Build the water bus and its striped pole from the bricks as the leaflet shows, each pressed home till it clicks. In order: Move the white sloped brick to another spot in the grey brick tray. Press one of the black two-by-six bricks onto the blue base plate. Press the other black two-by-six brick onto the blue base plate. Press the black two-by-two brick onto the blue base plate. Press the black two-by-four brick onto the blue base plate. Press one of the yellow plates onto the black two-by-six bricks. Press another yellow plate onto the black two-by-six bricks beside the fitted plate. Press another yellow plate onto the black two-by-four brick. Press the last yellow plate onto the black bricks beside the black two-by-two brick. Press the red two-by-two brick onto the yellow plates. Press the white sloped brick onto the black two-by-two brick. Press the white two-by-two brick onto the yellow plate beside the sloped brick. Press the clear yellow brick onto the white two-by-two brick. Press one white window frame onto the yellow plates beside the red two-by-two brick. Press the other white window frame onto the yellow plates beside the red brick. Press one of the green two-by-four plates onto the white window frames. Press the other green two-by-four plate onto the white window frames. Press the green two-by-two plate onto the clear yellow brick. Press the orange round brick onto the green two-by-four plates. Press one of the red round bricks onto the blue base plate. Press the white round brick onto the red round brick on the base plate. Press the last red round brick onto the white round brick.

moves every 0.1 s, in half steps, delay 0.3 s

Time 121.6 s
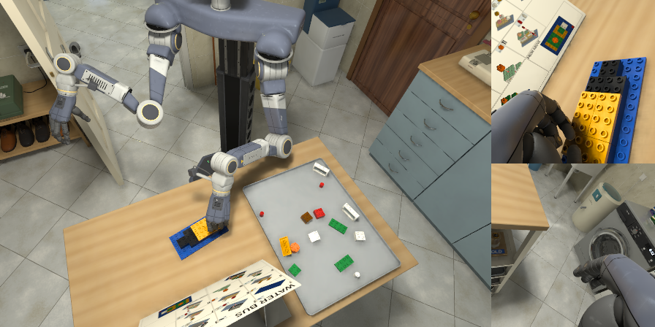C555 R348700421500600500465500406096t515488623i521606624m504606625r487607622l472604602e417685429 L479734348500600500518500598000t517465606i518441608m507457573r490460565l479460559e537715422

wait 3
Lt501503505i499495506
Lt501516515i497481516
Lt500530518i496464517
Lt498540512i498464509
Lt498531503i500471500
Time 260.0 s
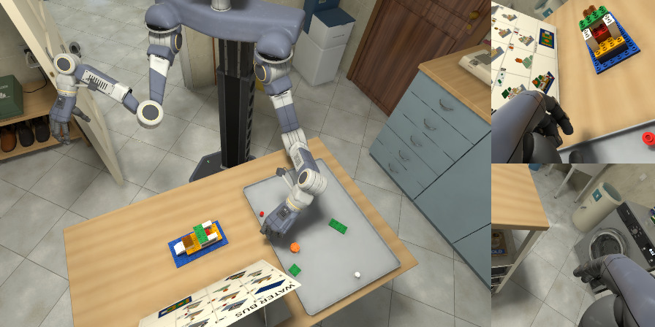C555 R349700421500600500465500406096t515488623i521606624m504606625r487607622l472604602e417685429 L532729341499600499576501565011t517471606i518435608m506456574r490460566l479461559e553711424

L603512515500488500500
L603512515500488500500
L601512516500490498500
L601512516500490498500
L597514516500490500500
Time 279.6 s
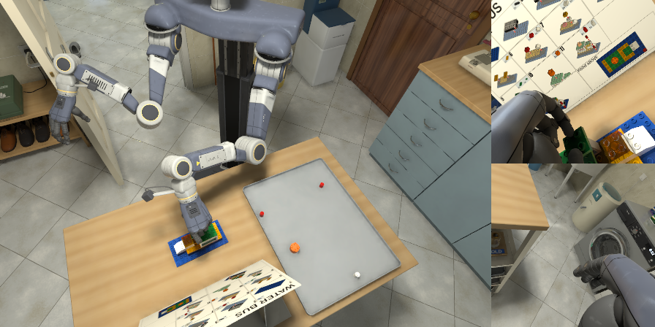C555 R348700421500600500465500406096t515488623i521606624m504606625r487607622l472604602e417685429 L463716330501600500454501589008t517469607i518437608m507455564r490458557l479459552e508695400

L502518502
hold
Lt501495498
Lt500497499i500503498
Lm500501502r500501501l500501501
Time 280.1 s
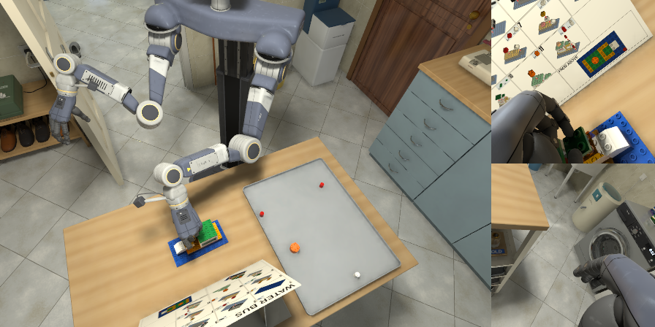C555 R348700421500600500465500406096t515488623i521606624m504606625r487607622l472604602e417685429 L458723329501600500455501589008t517469606i518437608m507455563r490457556l478458551e504695401

Lr500501502
Lm500501502l501501502
hold
hold
L500504502500498500500t501496498i501504498
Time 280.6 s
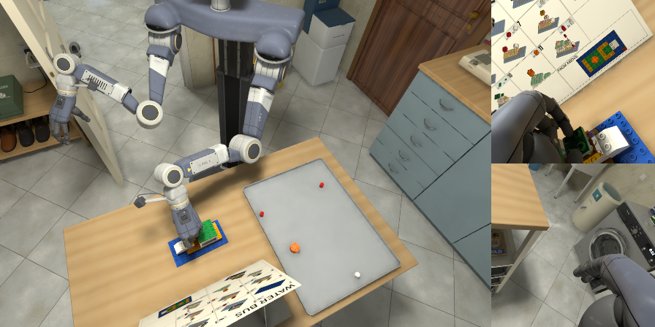C555 R348700421500600500465500406096t515488623i521606624m504606625r487607622l472604602e417685429 L458724329501600499455501589007t517469607i518437607m507456564r490458557l478459552e505695401

L500508502500498498500l500500499
L502508502500498498500
L502508502m500499499r500500499
L503512504502500500500l500499499
L503518504
L503522504506500499500r499499499
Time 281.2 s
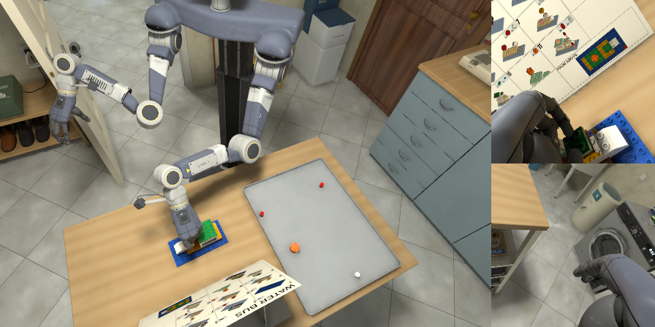C555 R348700421500600500465500406096t515488623i521606624m504606625r487607622l472604602e417685429 L458725329502600499454501589007t517469607i518437607m507456565r490458558l479459552e504695402

L503526506509500496500t501495499i501505499m500500499
L503522506500500500500t501495499i501506499
L503520506493500503500t501494499i501507499r500500499
L503510504t501493498
L502500502504500499500
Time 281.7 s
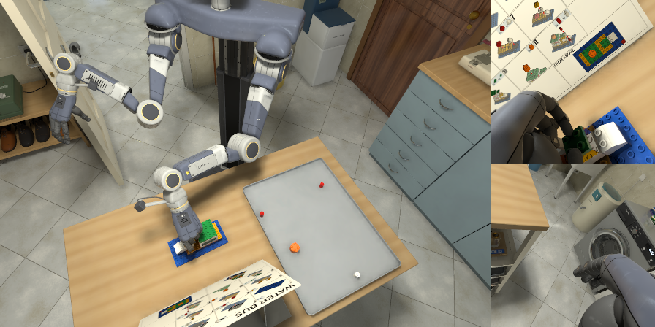C555 R348700421500600500465500406096t515488623i521606624m504606625r487607622l472604602e417685429 L458727329503600502454500589008t517469606i518437606m507455564r490457557l478458552e503694401

L502500502
L500500502i501507497
hold
hold
Lt501494498i501505498
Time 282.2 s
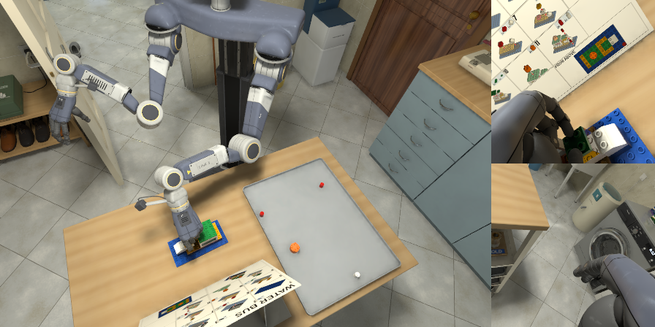C555 R348700420500600500465500406096t515488623i521606624m504606625r487607622l472604602e417685429 L458727329501600500454501589008t517469606i518437607m507455563r490457556l478458551e504696402

Lt500498499i500502499
Lt500501500i500499500
Lt500503500i500498500
Li500498500
hold
L502498502
L502492502
L504484501
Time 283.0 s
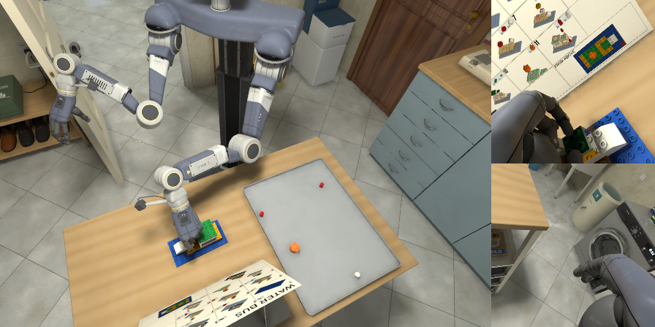C555 R348700421500600500465500406096t515488623i521606624m504606625r487607622l472604602e417685429 L458727329501600500454501589010t517471606i518436607m507455563r490457556l478458551e504696402

L511472502m500501504r500501502l500501501
L523464502500498500500m500502507r500502506l501503503e512490488
L547470501m500502507r500501505l501502505
L571484501500498500500m500500506r500501503l500501503
L592500501500496500500m500499504r500500502l500500502
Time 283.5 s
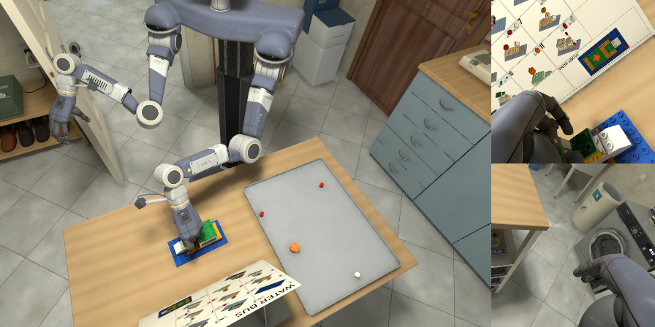C555 R348700421500600500465500406096t515488623i521606624m504606625r487607622l472604602e417685429 L459723329501600500454501589011t517472606i518435607m507456565r490458557l478459552e504695402

L602510499500494500500m500499503r500500502l500500502
L608514500500494500500r500500502
L608516500500494500500r500500502
L608516502r500500502l501500502e558526526
L608516502500496500500
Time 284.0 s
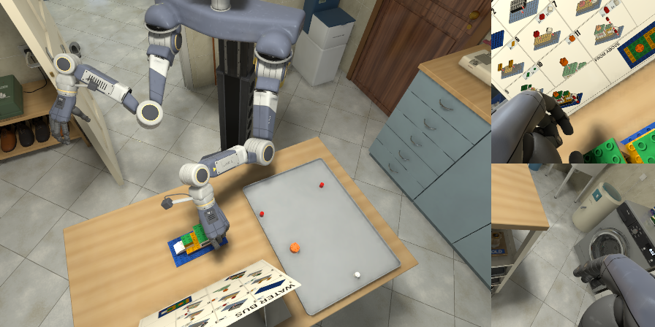C555 R348700421500600500465500406096t515488623i521606624m504606625r487607622l472604602e417685429 L481721329501600500450501587011t517472606i518435607m507456573r490459563l478461557e517701403

L608516500500494500500
L608516500500494500500r500501501l500500501
L606518500500494498500
L606518500
L606516502500496500500
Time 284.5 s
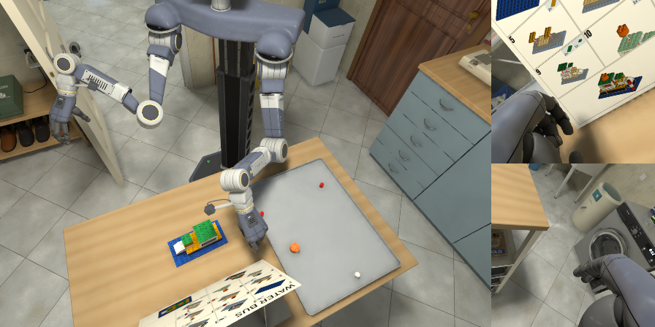C555 R349700421500600500465500406096t515488623i521606624m504606625r487607622l472604602e417685429 L511726328501600500446501584011t517472606i518435607m507456574r490459565l479461559e532709411

L604518501498494500500e535506522
L592522501498494500500
L574528502
L549534503500498500500
L529536501
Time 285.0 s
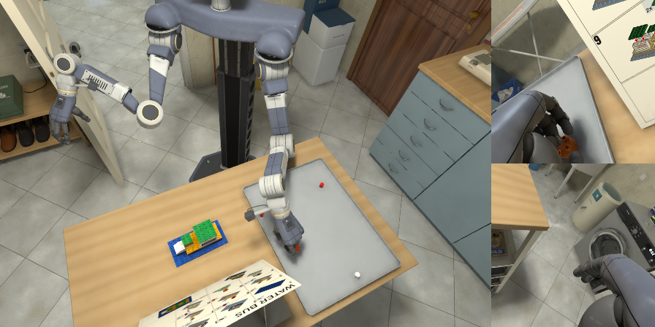C555 R349700421500600500465500406096t515488623i521606624m504606625r487607622l472604602e417685429 L540732328501600499442501582011t517472606i518435607m507456574r490460566l479461560e541713419

L513528502
L502516502
L498508502
L498502502i499499501
hold
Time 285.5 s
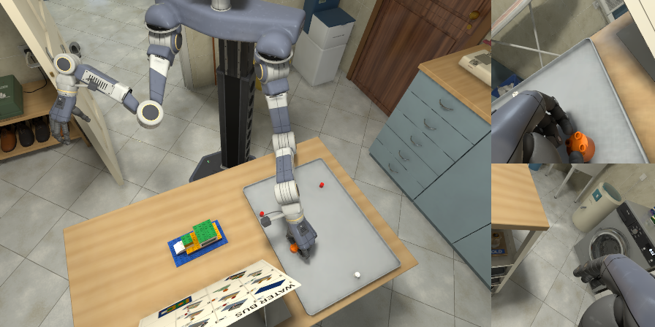C555 R349700421500600500465500406096t515488623i521606624m504606625r487607622l472604602e417685429 L550740328501600500441501581011t517472606i518435607m507456574r490460566l479461560e544715424

hold
Lt500495501i500504501
hold
Lt500498500i500505500
Lt501501499i501505500
Lt501499499i501503499
Lt501495498i501504498m500500498r500500497l500500498
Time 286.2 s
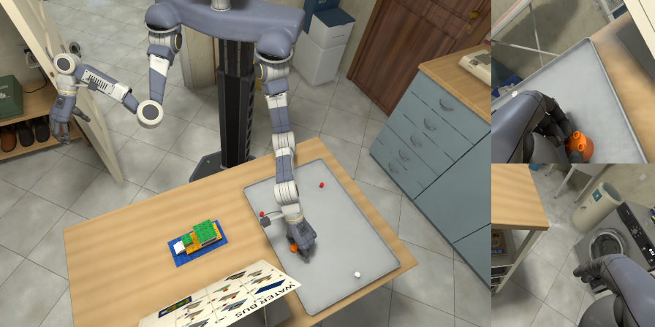C555 R348700421500600500465500406096t515488623i521606624m504606625r487607622l472604602e417685429 L550740328501600499441501581008t517470607i518438608m507456574r490460566l479461560e544715424

Lt501491497i501505497m500500497l501500497
Lt500493497m500500497r500500497
Lm500500497r500500497l501499497
Li501507497m500500497r500500497
L500500502
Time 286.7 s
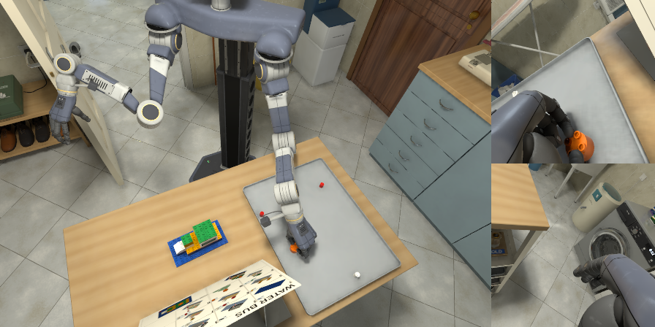C555 R349700421500600500465500406096t515488623i521606624m504606625r487607622l472604602e417685429 L550740328501600499441501581008t518470607i518438608m507456572r490460564l479461558e544715424

L500492502m500500497r500500497l500500498
L494480503
L480464504t501492496i502508496m500500497r500499497l500500498
L460456505500502500500
L438458508500504500500m500500497r500499498l500499498
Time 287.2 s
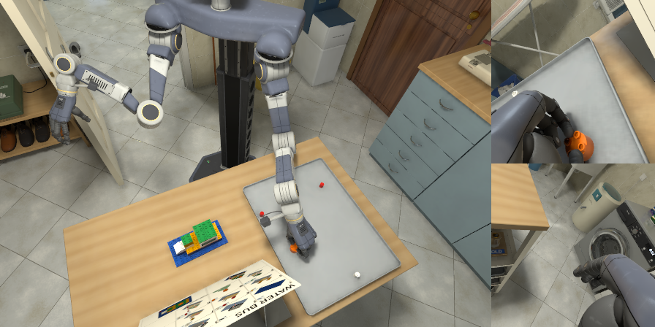C555 R349700421500600500465500406096t515488623i521606624m504606625r487607622l472604602e417685429 L550740328501600500441501581007t517470607i518438608m507456568r490460560l479460555e544715424

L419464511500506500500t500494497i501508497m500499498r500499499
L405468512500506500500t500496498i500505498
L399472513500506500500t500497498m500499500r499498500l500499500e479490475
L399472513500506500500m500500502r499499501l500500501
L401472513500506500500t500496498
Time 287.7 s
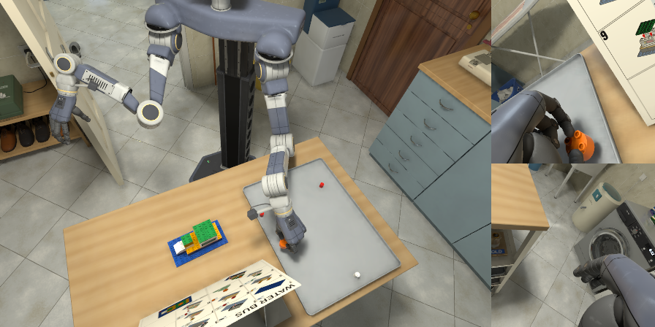C555 R349700421500600500465500406096t515488623i521606624m504606625r487607622l472604602e417685429 L537730329501600499444501583007t518470607i519438608m507456564r490459557l478459552e541713420

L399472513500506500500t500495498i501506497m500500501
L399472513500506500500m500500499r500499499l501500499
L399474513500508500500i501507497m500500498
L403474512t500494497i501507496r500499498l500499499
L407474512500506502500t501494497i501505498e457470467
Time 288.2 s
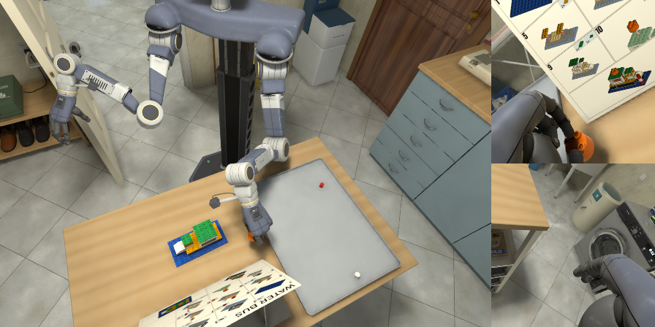C555 R349700421500600500465500406096t515488623i521606624m504606625r487607622l472604602e417685429 L509723332501600499448502586008t517470607i518438608m507455565r490458558l478459552e533710413

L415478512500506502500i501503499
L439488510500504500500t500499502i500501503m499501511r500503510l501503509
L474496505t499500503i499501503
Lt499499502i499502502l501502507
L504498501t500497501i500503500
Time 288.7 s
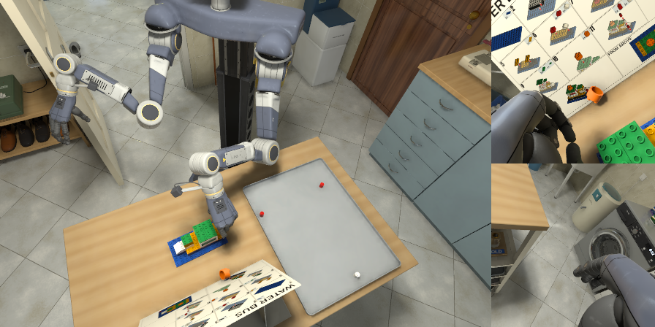C555 R348700421500600500465500406096t515488623i521606624m504606625r487607622l472604602e417685429 L482716335501600499453501588000t518462603i519446605m507455563r490457556l478458551e521704405

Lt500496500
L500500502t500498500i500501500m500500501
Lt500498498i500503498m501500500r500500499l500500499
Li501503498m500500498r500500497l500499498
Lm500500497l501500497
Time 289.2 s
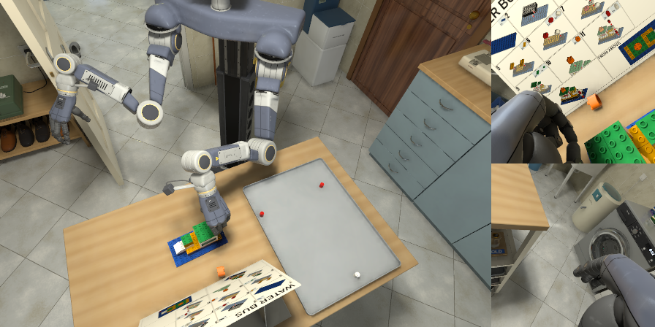C555 R349700421500600500465500406096t515488623i521606624m504606625r487607622l472604602e417685429 L479715336501600499454501589000t518460607i519448608m506457574r490460566l479461560e519703404

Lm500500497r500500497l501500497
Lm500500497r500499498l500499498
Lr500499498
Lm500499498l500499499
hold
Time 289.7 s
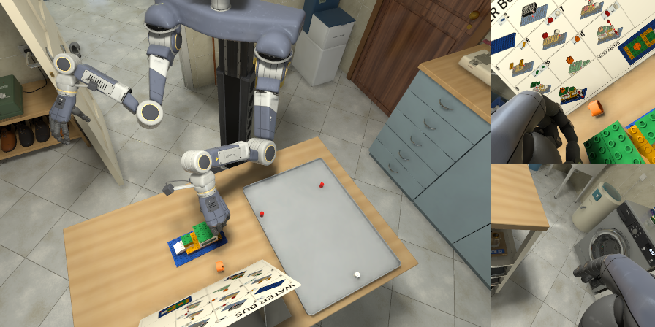C555 R348700421500600500465500406096t515488623i521606624m504606625r487607622l472604602e417685429 L479716336501600499454501589000t517460606i520448607m506457571r490460563l479461557e519703405

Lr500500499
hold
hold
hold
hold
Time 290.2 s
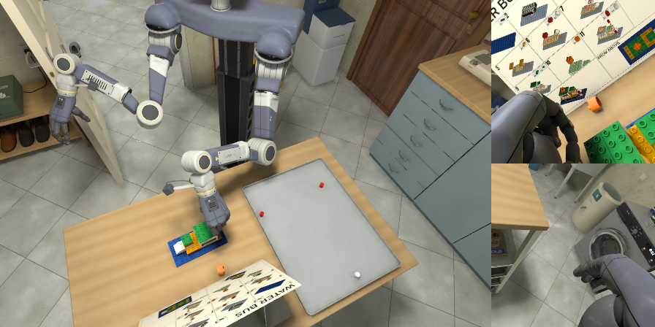C555 R348700421500600500465500406096t515488623i521606624m504606625r487607622l472604602e417685429 L479716336501600499454501589000t517460606i520448607m506456568r490459561l478460555e519703405

Lt501500502i499499504
Lt501509511i496484515m500501501r500500501
Lt498531519i495462518m500500502r500500502l500500501
Lt496542516i496453511m500499503l500500502
Lt499540506i499467502m500500505r500500502
Lt500521499i501486498r500500502l500500502
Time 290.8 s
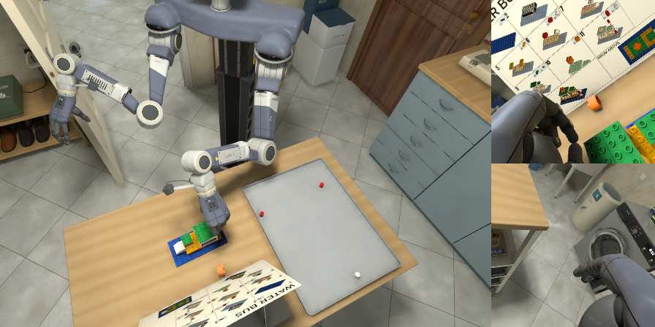C555 R348700421500600500465500406096t515488623i521606624m504606625r487607622l472604602e417685429 L479716336501600499454501589002t518465613i517439619m506456569r490459561l479460555e519703405

Lt500511498i501493498r500500502
Lt499506499r500500502
Ll500500501
Lt500495501i500502501r500501502l501501502
L500492502t500486502i500511502
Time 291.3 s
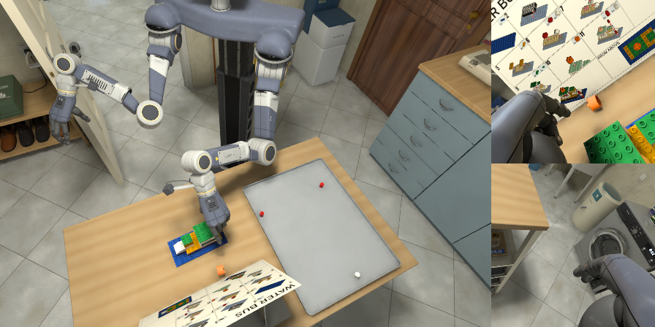C555 R348700421500600500465500406096t515488623i521606624m504606625r487607622l472604602e417685429 L479716336501600499454501589068t516510624i515396624m506456574r490459564l478460558e519703405

L502486502t500485501
L504476499498500502500i500513500
L505468495495502505500t500495500i500511500
L510472488490506510500i500511500
L517486481487506517500t500498498i500512500
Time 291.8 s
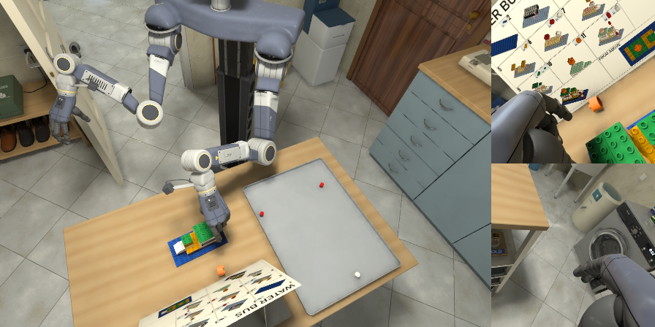C555 R348700421500600500465500406096t515488623i521606624m504606625r487607622l472604602e417685429 L479714336501600499454501589054t515500625i515405626m506456574r490460566l479461560e519702404

L520498476486508521500t500492500i500510500
L521504472482508522500t500489500i500504500
L521510472482508524500t500490500i500502500
L521514474482510524500t500495500i500509499r500500499l500500499
L518512478482510524500t500501500i500501500
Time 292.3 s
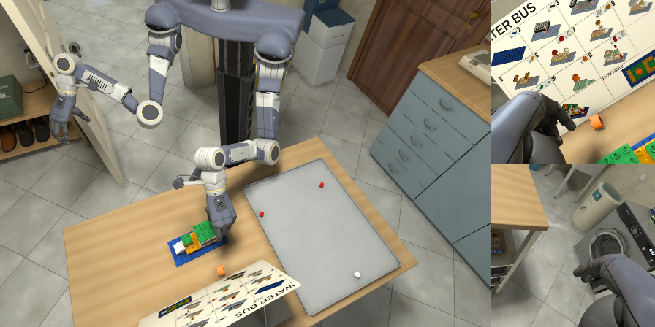C555 R348700421500600500465500406096t515488623i521606624m504606625r487607622l472604602e417685429 L482710330487598488459505591036t515491625i515423626m506456574r490460567l479461560e523704406

L513510485482508524500t500497499i500503499
L513514483484508523500t500498499i500496500
L518520476484508523500l500500501
L521524472484508523500
L521526472484508523500
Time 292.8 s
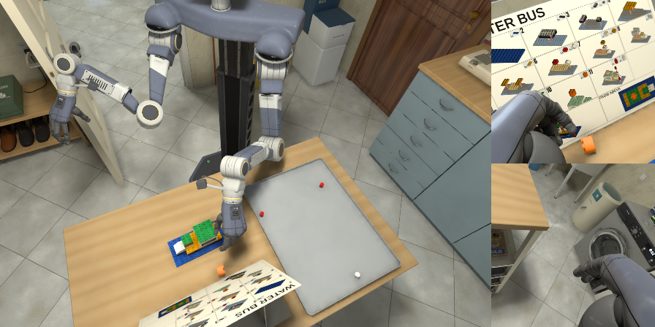C555 R349700421500600500465500406096t515488623i521606624m504606625r487607622l472604602e417685429 L485713323464590475465512593027t515484624i515427625m506456574r490460566l479461559e529712416

L520530474484508523500
L518534474486508523500
L514540479487506519500
L512544486490504514500
L507542495
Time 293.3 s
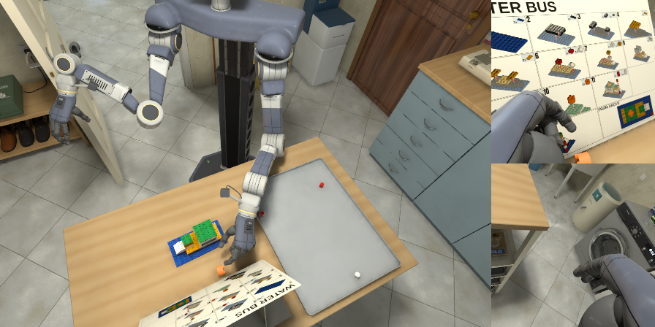C555 R349700421500600500465500406096t515488623i521606624m504606625r487607622l472604602e417685429 L490720314443575467469517593027t515483624i515424625m506456574r490460566l478461560e533717425

L504534499
L500522502
L498514502
hold
hold
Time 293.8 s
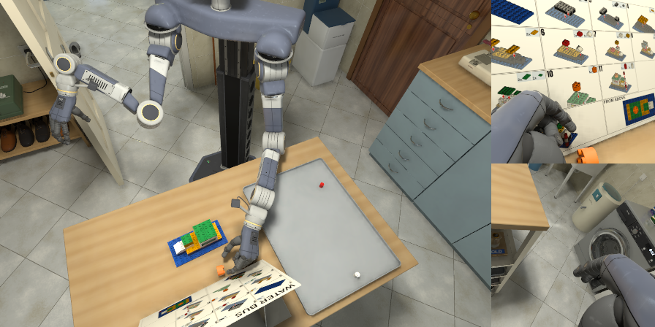C555 R349700421500600500465500406096t515488623i521606624m504606625r487607622l472604602e417685429 L492731311436569465470520593027t515483624i515424625m506456574r490460566l478461560e534719428

L500498502
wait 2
L496504499
L489510494
L482518491
L480522490
L484524493
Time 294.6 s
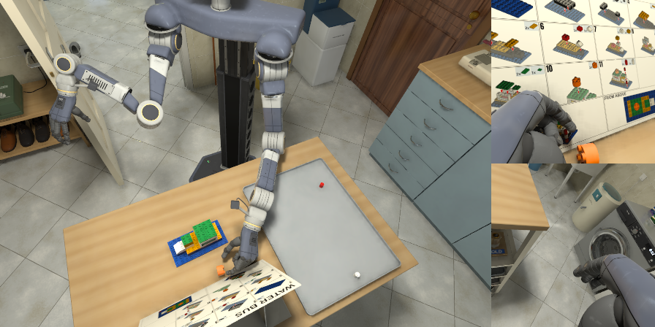C555 R349700421500600500465500406096t515488623i521606624m504606625r487607622l472604602e417685429 L491732311436569465470520593027t515483624i515424625m506456574r490460566l478461560e534719428

L493522497498500500500
L498516500
L498510502
hold
Lr500499501
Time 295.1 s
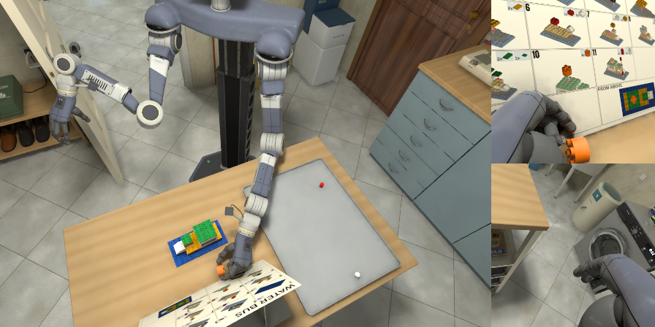C555 R348700421500600500465500406096t515488623i521606624m504606625r487607622l472604602e417685429 L487739308436568465470520593027t515483624i515424625m506456574r490460566l478461560e533718426

hold
Lt500500501
hold
Lt500495500i500504500
hold
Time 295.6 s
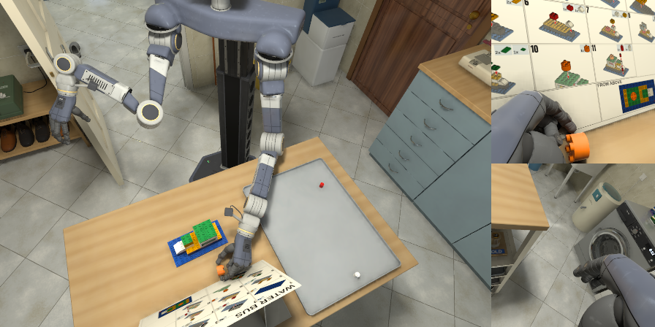C555 R348700421500600500465500406096t515488623i521606624m504606625r487607622l472604602e417685429 L486740308436568464470520593027t515483624i515424625m506456574r490460566l478461560e533718426

Lt500495500i500504500
Lt500496500i500504500
Li500504500
Lt499496500i499504500
Lt499496500i499504500
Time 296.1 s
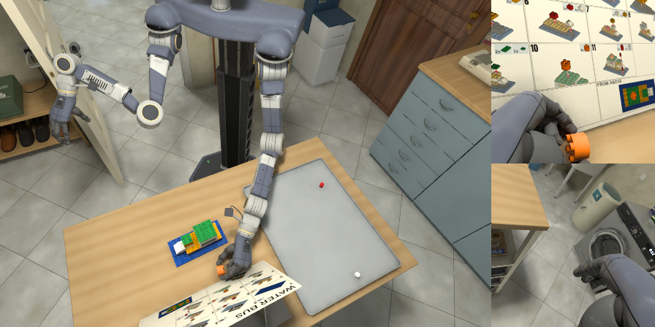C555 R349700421500600500465500406096t515488623i521606624m504606625r487607622l472604602e417685429 L486740308436568465470520593020t516478624i515428625m506456574r490459567l478461560e533718426

Lt499500500i499500500
Lt500495499i501506499m500500499r500500499l500500499
Lt501488497i502513497m500500497r500500497l501500497
Lt502483495i503517495
Lm500500497r500500497
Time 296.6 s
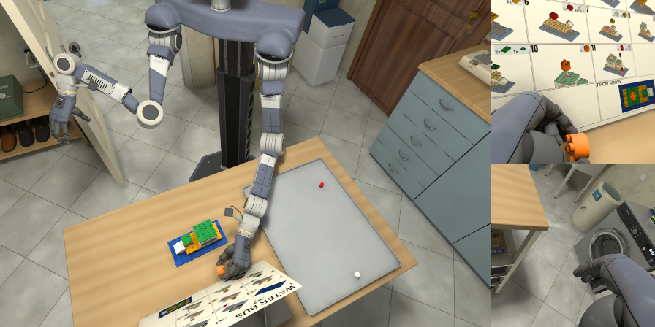C555 R349700421500600500465500406096t515488623i521606624m504606625r487607622l472604602e417685429 L486740308436568464470520593017t515476625i514431626m506456574r490459567l478461560e533718426

Lt501482495i502517495m500500497r500500497l501500497
Lm500500497
Lm500500497r500500497
Lm500500497r500500497l500500498
hold
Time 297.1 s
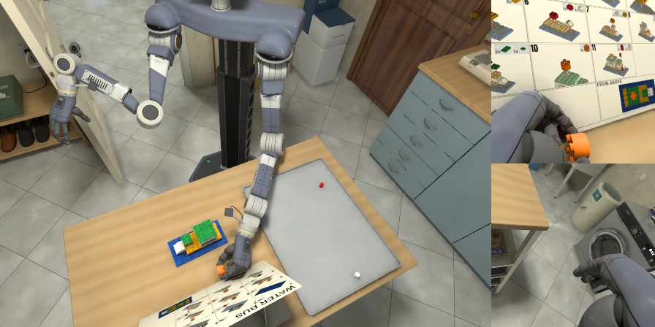C555 R349700421500600500465500406096t515488623i521606624m504606625r487607622l472604602e417685429 L486740308436568465470520593014t515474624i515433625m507456569r490460562l479461556e533718426

Lm500500497r500499497l500500498
L502496502
L502492502e509496494
L500484502m500499498r499499498l500499499
L502474502
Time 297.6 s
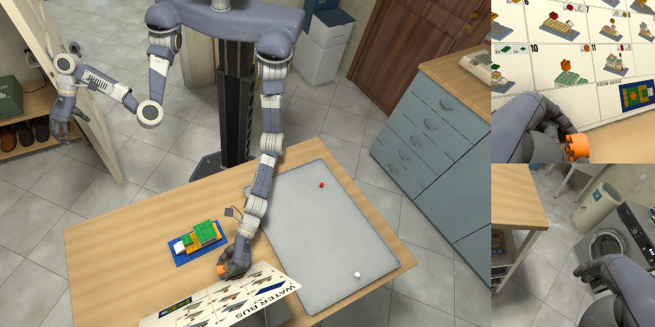C555 R349700421500600500465500406096t515488623i521606624m504606625r487607622l472604602e417685429 L486740308436568465470520593014t515474624i515433625m507456565r490459558l479461553e533718426

L505466507501500496500
L513464514504500489500r500498499l500499499
L520466519507500484500
L527474523510500480500
L532480529512500475500
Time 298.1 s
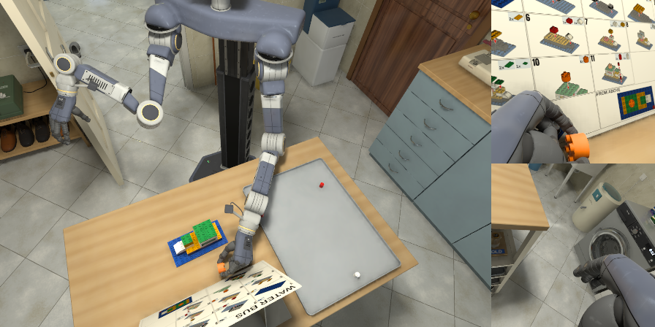C555 R349700421500600500465500406096t515488623i521606624m504606625r487607622l472604602e417685429 L487734309438570465470520593015t515474624i515433625m507455563r490458556l478460552e534718426

L537486534511500471500
L541490535512500469500
L542494537514502467500
L540494537516502464500
L540496537515500463500
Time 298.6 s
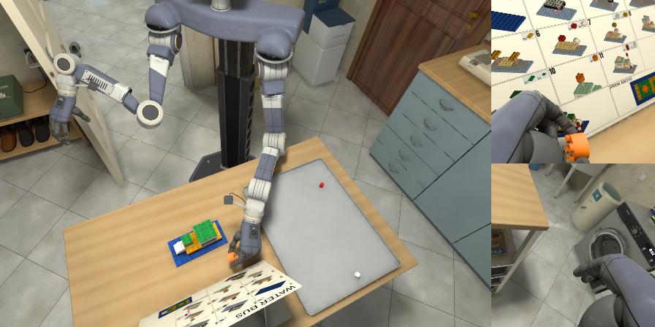C555 R349700421500600500465500406096t515488623i521606624m504606625r487607622l472604602e417685429 L497729316456585472474517595015t515474624i515433625m507455563r490457556l478459551e535718426

L539496535513500463500
L539498535514500465500
L540498537514500465500
L538498538511500463500
L537500536511500463500
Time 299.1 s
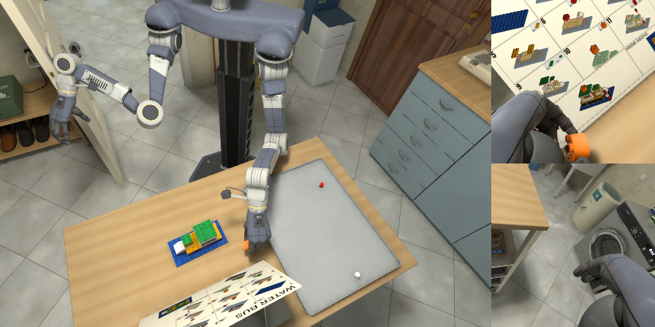C555 R349700421500600500465500406096t515488623i521606624m504606625r487607622l472604602e417685429 L509729327487598485480512597015t515474624i515433625m507455563r490457556l478459551e536717426

L537500534514500465500e511496496
L537500534512500467500
L535500532510500468500
L533502533511500470500
L532502531509502472500
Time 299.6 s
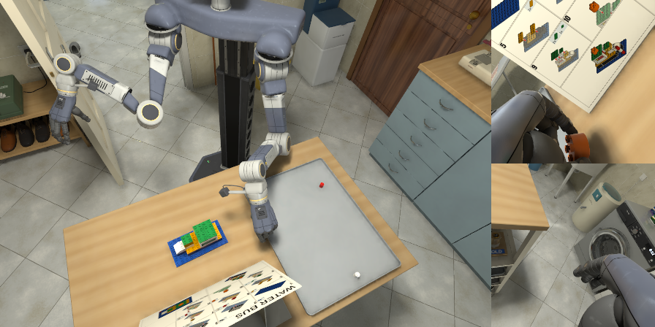C555 R349700421500600500465500406096t515488623i521606624m504606625r487607622l472604602e417685429 L521729336521598496483507598015t515474624i515433625m507455563r490457556l478459551e538717426

L532504529509502472500
L530506529507500474500
L527506525506500477500
L525508524506500478500
L523510522506500480500
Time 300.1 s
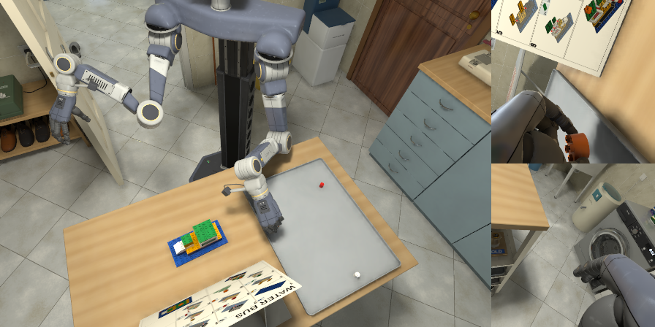C555 R349700421500600500465500406096t515488623i521606624m504606625r487607622l472604602e417685429 L531730345547588504485503599015t515474624i515433625m507455563r490457556l478459551e539718429

L522512520505500483500
L520516519505500483500
L517522517503500485500
L513526514502500489500
L508526509
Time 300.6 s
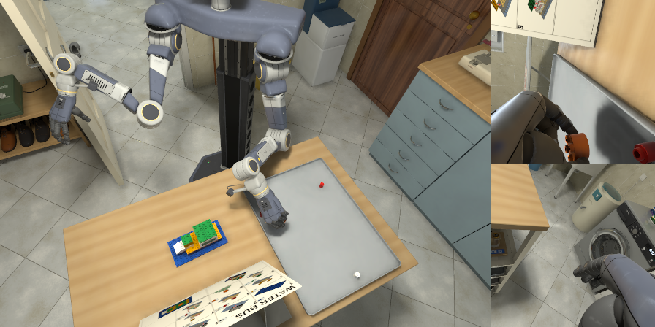C555 R349700421500600500465500406096t515488623i521606624m504606625r487607622l472604602e417685429 L538732351563577508486501599015t515474624i515433625m507455563r490457556l478459551e539720434

L503524504500500498500
L500520502
L500514502
L500508502
L500504502
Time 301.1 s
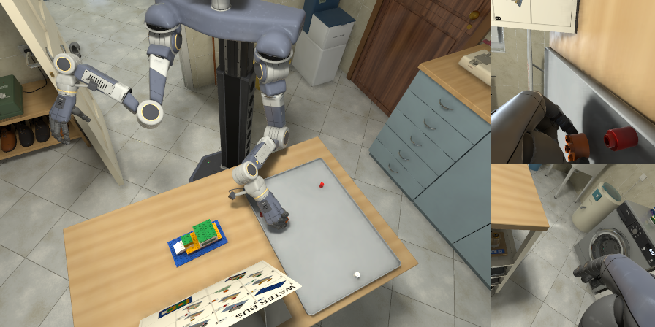C555 R349700421500600500465500406096t515488623i521606624m504606625r487607622l472604602e417685429 L541739353568573510486500599015t515474624i515433625m507455563r490457556l478459551e538722440

hold
hold
Lt501490498i501509498
Lt500499500i500501500
Lt500501500i500499500
L502500502t500502500i500498500
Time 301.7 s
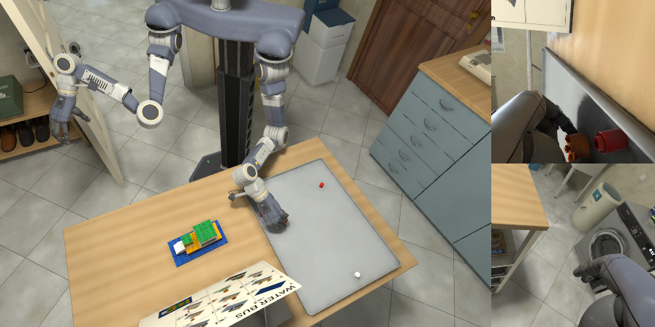C555 R348700421500600500465500406096t515488623i521606624m504606625r487607622l472604602e417685429 L541741353568573509486500599015t515474624i515433625m507455563r490457556l478459551e538722441

Lt500503500i500497500
Lt500507500i500493500m500501502r500501502l500501501
Lt500508500i500492500m500501506r500502504l500501503
Lm500502507r500504505l501502506
Lm500501507r500502506
